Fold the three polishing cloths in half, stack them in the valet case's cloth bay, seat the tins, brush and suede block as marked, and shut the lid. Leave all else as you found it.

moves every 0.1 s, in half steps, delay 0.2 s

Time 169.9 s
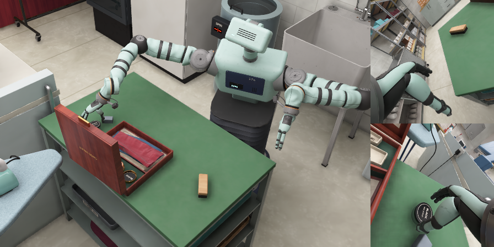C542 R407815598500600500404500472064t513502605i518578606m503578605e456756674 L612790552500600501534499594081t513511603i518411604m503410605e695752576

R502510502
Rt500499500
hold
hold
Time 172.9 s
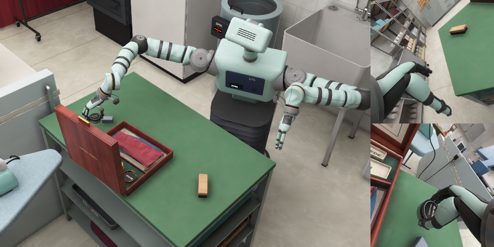C542 R412802591500600500405500467045t513509605i518566605m503567605e455756670 L612790553500600501534499594081t513511603i518411604m503410605e695752576

R556496412500480500500
R556494412500480502500
R556494414498480502500
R556496412498480500500
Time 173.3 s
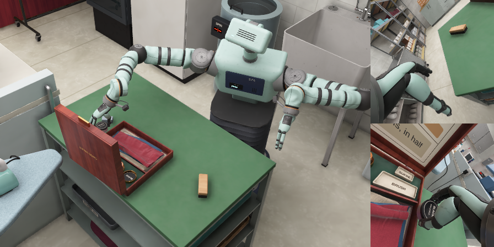C542 R424801571500600500412500453045t513509605i518566605m503567605e455761655 L612790552501600501534499594081t513511603i518411604m503410605e695752576

R556496412498480500500
R556498412500480500500
R556498414500480500500
R556496414498480500500
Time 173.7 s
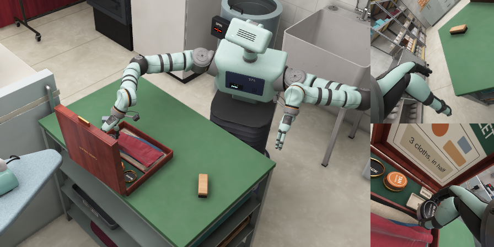C542 R435801553500600500419500442045t513509605i518566605m503567605e458765642 L612790552500600501534499594081t513511603i518411604m503410605e695752576

R556496414498480502500
R556498416498480502500
R549508423498482500500
R539518436498484500500
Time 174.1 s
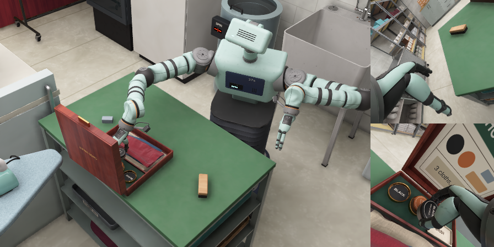C542 R448801531500600501430500428045t513509605i518566605m503567605e470768620 L612790552500600501534499594081t513511603i518411604m503410605e695752576

R525524460498490502500
R512526485
R504518498
Rt499517498i499490499m502493499
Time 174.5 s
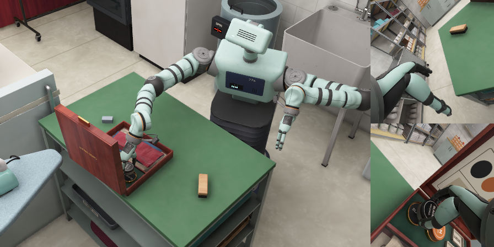C542 R456805518500600500437500422045t513509605i518566605m503567605e478771611 L612790552500600501534499594081t513511603i518411604m503410605e695752576

hold
hold
hold
hold
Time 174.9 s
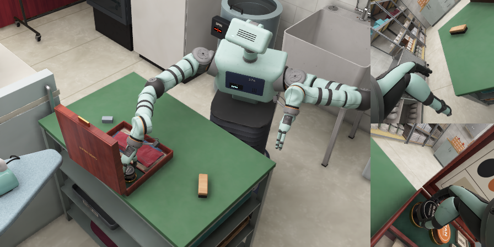C542 R456807518500600500437500422045t512509604i518566605m504567605e478771611 L612790552500600501534499594081t513511603i518411604m503410605e695752576

hold
Rt502517498
hold
R499496506
hold
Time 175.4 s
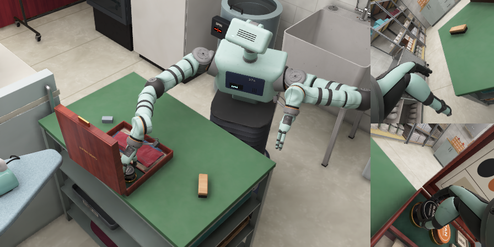C542 R456807518500600500437500422045t512509604i518566605m504567605e477771611 L612790552500600501534499594081t513511603i518411604m503410605e695752576

hold
R502496504
hold
R502498504
R504502502
R506506501500500498500
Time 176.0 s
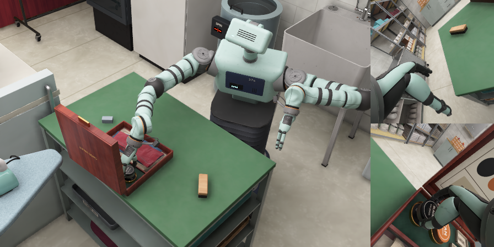C542 R456807518500600500437500422045t512509605i518566605m504567605e477771611 L612790552500600501534499594081t513511603i518411604m503410605e695752576

R504504502t503518498m500492499
hold
hold
R502496502
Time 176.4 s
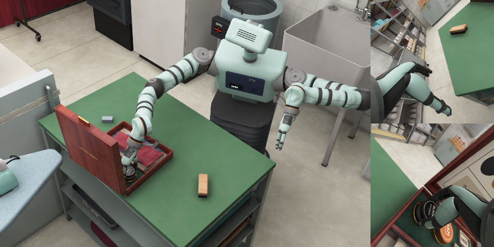C542 R456809518501600500437500422045t514509605i518566605m504567606e477772611 L612790552500600501534499594081t513511603i518411604m503410605e695752576

hold
hold
R502496504t500518497
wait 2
R500498504
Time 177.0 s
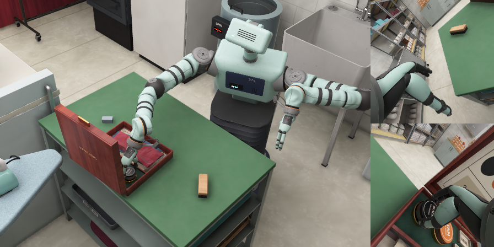C542 R456809518501600500437500422045t514509605i518566605m503567606e477772611 L612790552500600501534499594081t513511603i518411604m503410605e695752576

R500500504500502502500
R500504502t499517498
R502506502500500500500
R502508504
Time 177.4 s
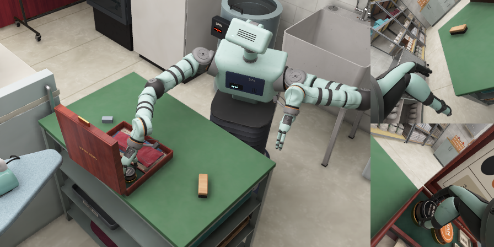C542 R456810518500600500437500423045t514509604i518566605m503567606e477772611 L612790552500600501534499594081t513511603i518411604m503410605e695752576

R502506504
R502504504
R502502504
hold
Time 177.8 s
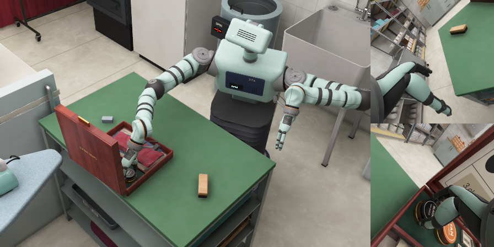C542 R456812518500600500437500423045t513509604i518566605m503567606e478773611 L612790552500600501534499594081t513511603i518411604m503410605e695752576

hold
Rt500513499i499493499m501494499
R500498504t500504500i500498500m500498500
Rt500499500i500501500m500501500
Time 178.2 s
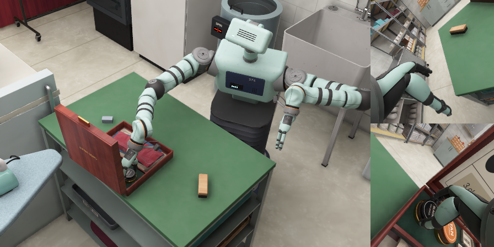C542 R456812518500600500437500423045t513509604i518566605m503567606e478774611 L612790552500600501534499594081t513511603i518411604m503410605e695752576

R502494504t500499500m500502500
R502486504t500499500i500502500m500503500
R500476502t500498500i500503500m500503500
R500464504t500495500i500508500m500506500
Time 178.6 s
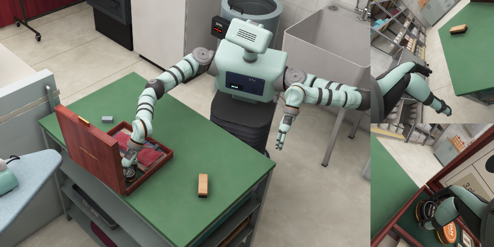C542 R456811518500600500437500423049t513507605i518567606m503569606e477773611 L612790552500600501534499594081t513511603i518411604m503410605e695752576

R501452508500498500500t500492500i500510500m500509500
R492450531500494500500t500495500e477476522
R479456558500490500500t500498500i499504500
R469474581500484500500m500501500
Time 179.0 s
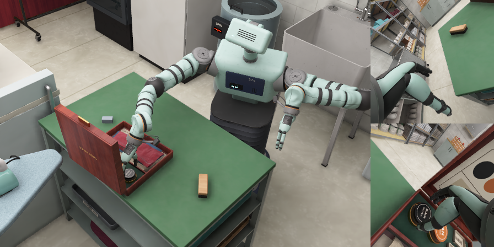C542 R456803519500600500438500422063t513501605i518576606m503576606e477770611 L612790552500600501534499594081t513511603i518411604m503410605e695752576

R463494594500480498500
R463500598500478498500
R463500600500478498500
R463500600500478498500
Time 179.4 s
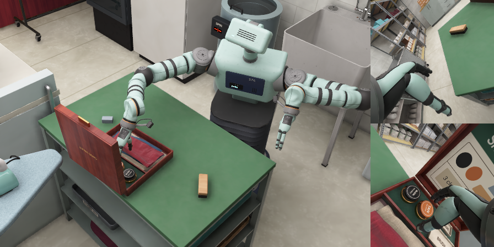C542 R449800537500600500448499414066t513500605i517578606m503578606e464768628 L612790552500600501534499594081t513511603i518411604m503410605e695752576

R463500600502478500500
R465500601502478500500
R465500599500478498500
R463500600500480498500
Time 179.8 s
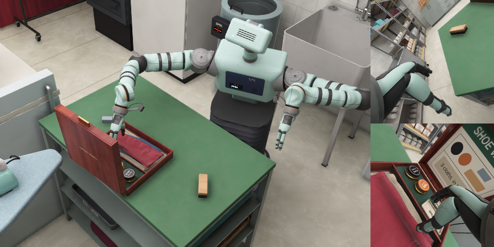C542 R440800559499600500463499407066t513500605i517578606m503578606e456766651 L612790552500600501534499594081t513511603i518411604m503410605e695752576

R463500600502480498500
R463500600502478498500
R463500600500478500500
R463500598500478500500
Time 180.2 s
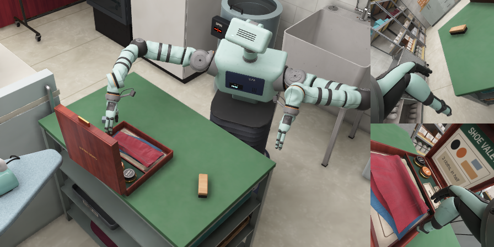C542 R432801580500600500479500402066t513500605i517578606m503578606e455758672 L612790552500600501534499594081t513511603i518411604m503410605e695752576

R465500597502478500500
R468508591502480500500
R471516577500482500500e508488517
R482524550e499508512
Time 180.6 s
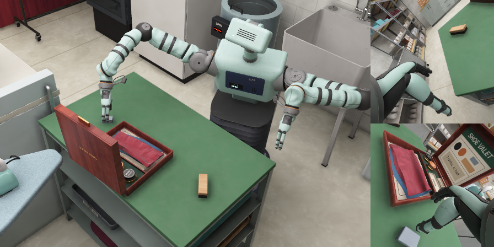C542 R424802601500600500495500400066t513500605i517578606m503578606e461743683 L612790552500600501534499594081t513511603i518411604m503410605e695752576

R493526525e494514503
R499516510
R502502504
hold
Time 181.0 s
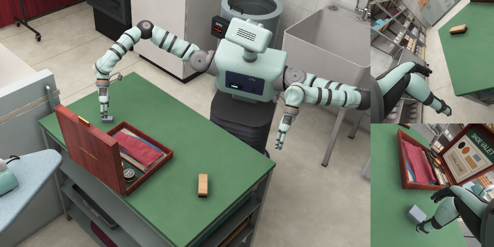C542 R420808610500600499501499400066t513500605i517578606m503578606e463742687 L611790552500600501534499594081t513511603i518411604m503410605e695752576

hold
R502496502500498500500
hold
R502498500500500500500
hold
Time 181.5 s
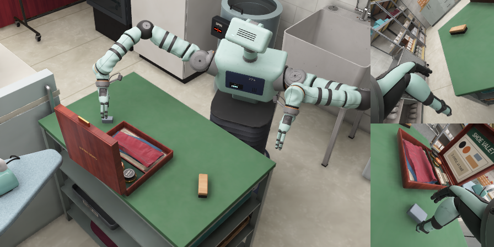C542 R420808611500600500502500400066t513500605i517578606m503578606e463742687 L612790552500600501534499594081t513511603i518411604m503410605e695752576

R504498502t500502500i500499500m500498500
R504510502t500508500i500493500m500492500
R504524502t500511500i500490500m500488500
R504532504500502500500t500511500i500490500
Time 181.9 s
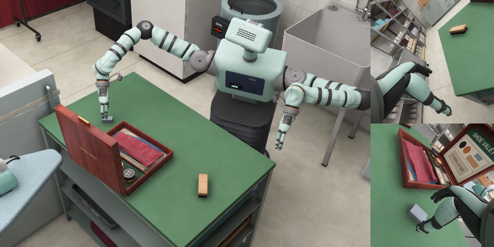C542 R420808611500600500502500400064t513501605i517578606m503577606e462742687 L612790552500600501534499594081t513511603i518411604m503410605e695752576

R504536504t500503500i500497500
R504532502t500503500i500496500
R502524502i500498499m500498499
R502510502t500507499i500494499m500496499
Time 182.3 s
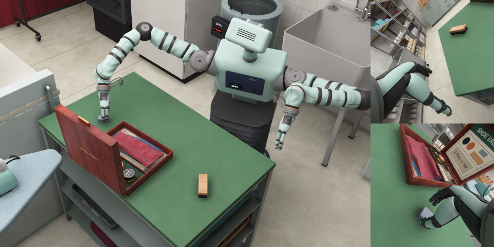C542 R421815611500600500501500400044t513511605i517568606m503567606e461744686 L612790552500600501534499594081t513511603i518411604m503410605e695752576

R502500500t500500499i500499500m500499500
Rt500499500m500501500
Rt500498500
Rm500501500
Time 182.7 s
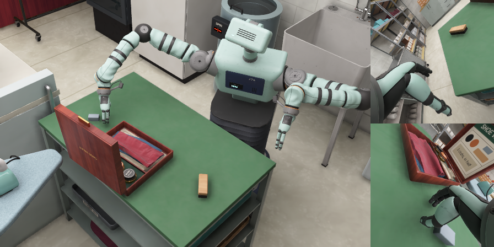C542 R420819611500600500501500400036t513515604i517564605m503564605e461745685 L612790552500600501534499594081t513511603i518411604m503410605e695752576

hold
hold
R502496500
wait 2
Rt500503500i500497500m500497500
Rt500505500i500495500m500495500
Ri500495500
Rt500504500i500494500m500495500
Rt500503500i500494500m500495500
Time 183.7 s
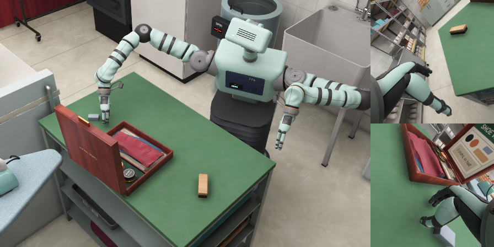C542 R420819611500600500501500400035t513515604i517563605m503563605e461745685 L612790552500600501534499594081t513511603i518411604m503410605e695752576

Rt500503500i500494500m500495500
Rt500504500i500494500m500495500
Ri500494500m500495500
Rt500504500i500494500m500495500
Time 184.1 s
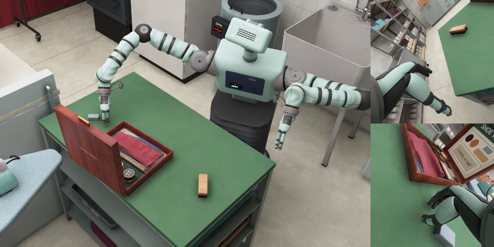C542 R420819611500600500501500400023t513520604i517555606m503556605e461745685 L612790552500600501534499594081t513511603i518411604m503410605e695752576

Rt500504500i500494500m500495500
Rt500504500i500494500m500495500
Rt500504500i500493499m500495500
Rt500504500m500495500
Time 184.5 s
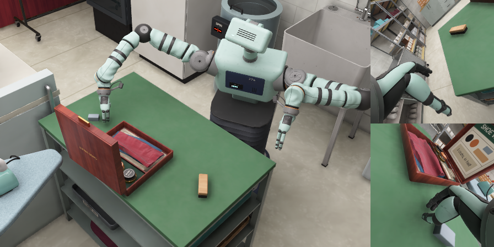C542 R420819611500600500501500400012t513524604i517547606m503550605e461745685 L612790552500600501534499594081t513511603i518411604m503410605e695752576

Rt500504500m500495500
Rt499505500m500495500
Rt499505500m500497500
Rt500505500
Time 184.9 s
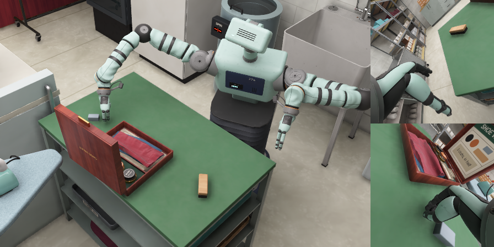C542 R420819611500600500501500400002t513529604i517542605m503544605e461745685 L612790552500600501534499594081t513511603i518411604m503410605e695752576

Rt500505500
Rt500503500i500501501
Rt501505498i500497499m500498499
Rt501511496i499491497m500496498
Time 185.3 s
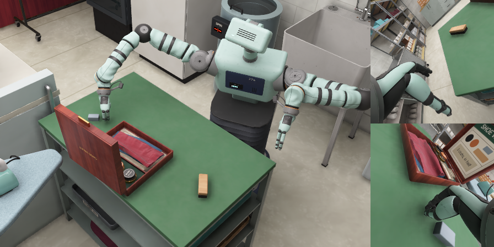C542 R420819611500600500501500400000t513533605i517542605m503542605e461745685 L612790552500600501534499594081t513511603i518411604m503410605e695752576

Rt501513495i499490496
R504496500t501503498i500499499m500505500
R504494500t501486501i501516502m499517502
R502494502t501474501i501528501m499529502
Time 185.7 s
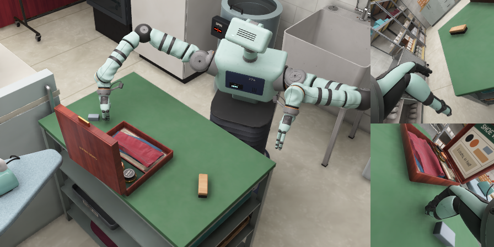C542 R421819611500600500501500400000t512535604i517542605m503541605e461745685 L612790552500600501534499594081t513511603i518411604m503410605e695752576

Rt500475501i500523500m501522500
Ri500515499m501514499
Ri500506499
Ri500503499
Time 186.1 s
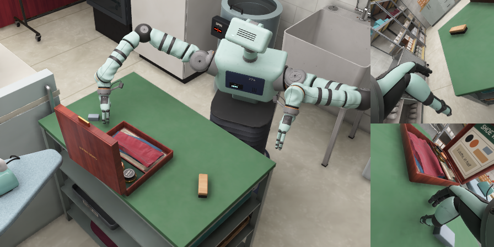C542 R421819611500600500501500400044t512511605i518568606m503568606e461745685 L612790552500600501534499594081t513511603i518411604m503410605e695752576

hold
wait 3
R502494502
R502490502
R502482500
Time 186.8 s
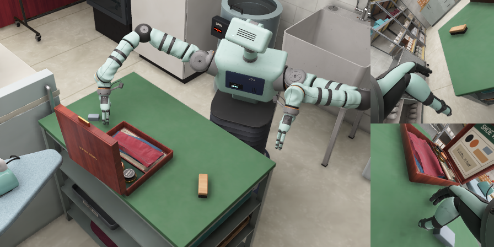C542 R421819611500600500501500400050t512508605i518570605m503570606e461745685 L612790552500600501534499594081t513511603i518411604m503410605e695752576

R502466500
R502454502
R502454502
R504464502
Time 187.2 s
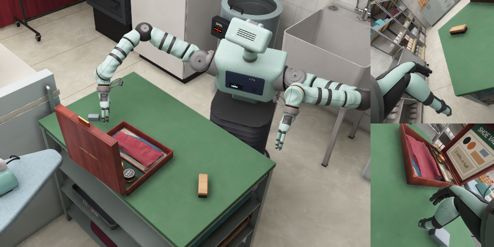C542 R421812611500600500501500400050t512508605i518570605m503570606e462743686 L612790552500600501534499594081t513511603i518411604m503410605e695752576

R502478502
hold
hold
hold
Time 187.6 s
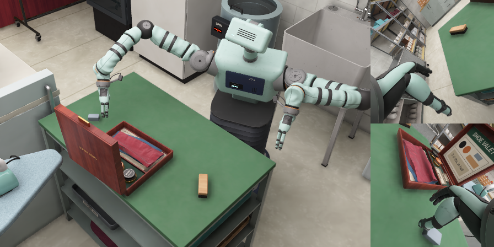C542 R421808611500600500501500400050t512508605i518570605m503570606e463741687 L612790552500600501534499594081t513511603i518411604m503410605e695752576

hold
R485496506500500504500
R463498510499498508500
R444502512501498512500
R438502513500500514500
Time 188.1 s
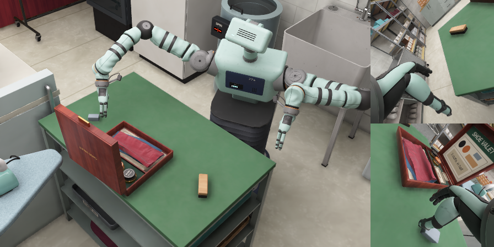C542 R418808611498600500501500400050t512508605i518570605m503570606e463742687 L612790552500600501534499594081t513511603i518411604m503410605e695752576

R446500512501500512500
R463500510499500510500
R483498506499500506500
R496496504
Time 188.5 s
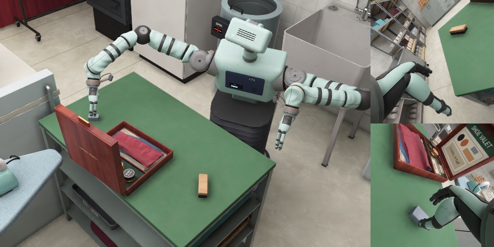C542 R405809613490600500502500400050t512508605i518570605m503570606e460747684 L611790552500600501534499594081t513511603i518411604m503410605e695752576

R500494500500500502500
R502496500
hold
hold
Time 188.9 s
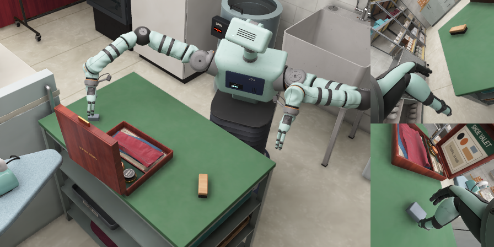C542 R403809614488599500502500400050t512508605i518570605m503570606e459748683 L612790552500600501534499594081t513511603i518411604m503410605e695752576

hold
R504516502t500505500i500495500m500495500
R506536503i500497500m500498499
R506534503t500501500m500498500
R504524502t500502500i500498500m500499500
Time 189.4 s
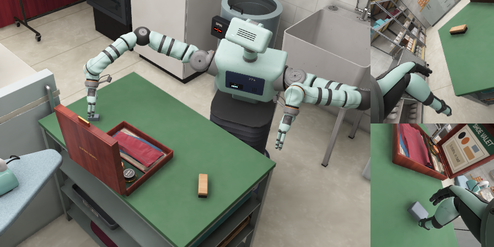C542 R403812614488599499502500400045t512510605i518568605m503568606e459748683 L612790552500600501534499594081t513511603i518411604m503410605e695752576

R504518502t501508499i500494500m500496500e499506490
R506512503t500501500i500499500m500499500e499500490
R506504503t500499500e501500490 Le498506496
Ri500502500e501504492
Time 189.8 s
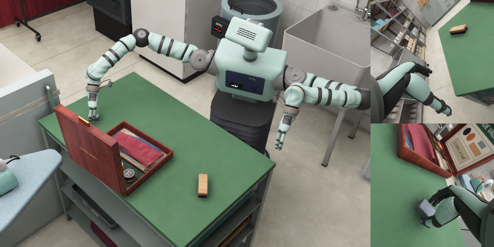C542 R404818614488599500502500400036t513516604i518564605m503565605e458749682 L612790552500600501534499594081t513511603i518411604m503410605e695751577

Rt500499500
hold
hold
Rt500502500i500498500m500498500
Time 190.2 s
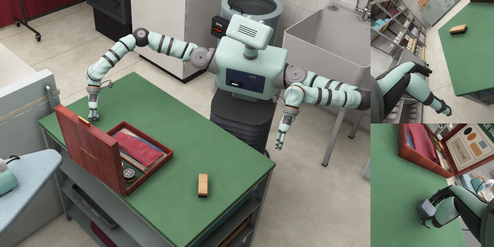C542 R404819614488599500502500400040t513513605i518566605m503566605e458749682 L612790552500600501534499594081t513511603i518411604m503410605e695752576

Rt500505500i500495500m500495500
Rt500505500m500495500
Rt500505500i500495500m500495500
Rt500505500i500495500m500495500
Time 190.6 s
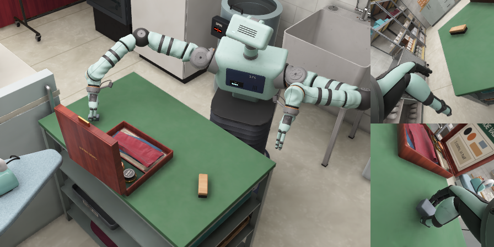C542 R404819614488599500502500400034t513516605i518563605m503563605e458749682 L612790552500600501534499594081t513511603i518411604m503410605e695752576

Rt500505500i500495500m500495500
Rt500505500i500495500m500495500
Rt500503499i500499499m500499499
Rt501509498i500496499m500498499
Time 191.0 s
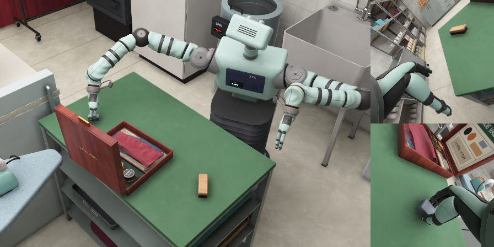C542 R404819614488599500502500400025t513520605i518558605m503558606e458749682 L612790552500600501534499594081t513511603i518411604m503410605e695752576

Rt501516495i500492497m500496498
Rt501517495i499490497m500495498
Ri499489497m500493498
hold
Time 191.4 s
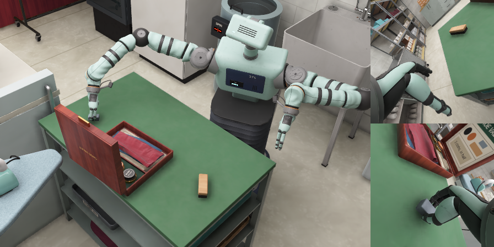C542 R404819614488599500502500400023t513522604i518557605m503558605e458749682 L612790552500600501534499594081t513511603i518411604m503410605e695752576

hold
hold
R502476502
R504456500
R505438494
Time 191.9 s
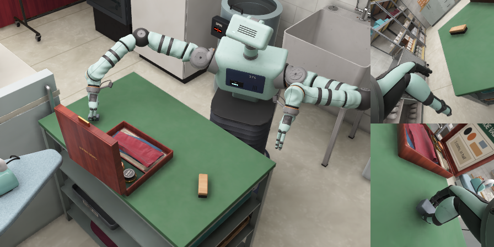C542 R404819614488599500502500400022t513522604i517557605m503557605e458749682 L611790552500600501534499594081t513511603i518411604m503410605e695752576

R506426483500502500500
R509434459500510500500
R513450435500520500500e490518479
R517472417500526500500e484538466
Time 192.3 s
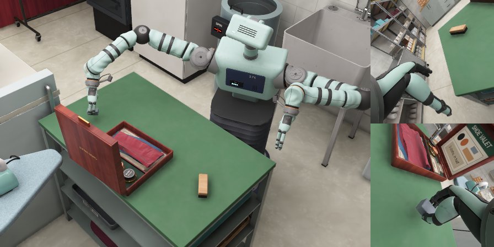C542 R405805611488599500500500400022t513522604i517557605m503557605e459746683 L612790553500600501534499594081t513511603i518411604m503410605e695752576

R518490409500528500500e481546452
R517492403498528500500
R519494402498526502500
R521494400498528502500
